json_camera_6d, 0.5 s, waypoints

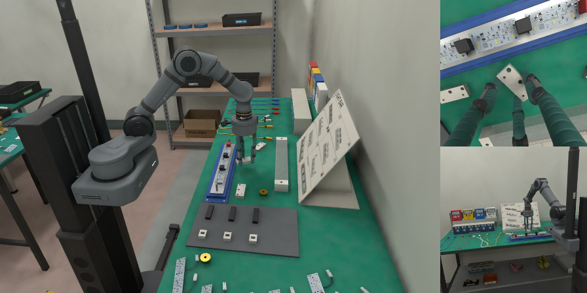R 106 56 1256, 7 86 50, -27 -47 84, 45. Base. Camera 734, -7 -87 -50
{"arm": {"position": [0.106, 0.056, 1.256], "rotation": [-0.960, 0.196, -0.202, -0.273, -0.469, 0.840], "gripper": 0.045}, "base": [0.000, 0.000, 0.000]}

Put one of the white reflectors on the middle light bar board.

{"arm": {"position": [0.071, 0.036, 1.249], "rotation": [-0.924, -0.137, 0.357, 0.377, -0.489, 0.787], "gripper": 0.036}, "base": [0.000, 0.000, 0.000]}
